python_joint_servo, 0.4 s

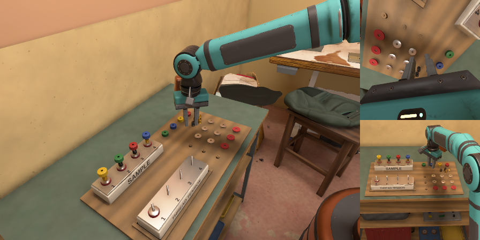R joints 6 18 93 1 69 58, 814 -72 811, 0 1 -100, 90 44 0, 25. Camera 646 530 1279, 27 -76 -59, -95 -30 -4
arm.servo_j([0.099, 0.311, 1.625, 0.012, 1.203, 1.012])
arm.gripper.move(0.025)

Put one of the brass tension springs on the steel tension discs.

arm.servo_j([0.244, 0.349, 1.613, 0.001, 1.171, 1.180])
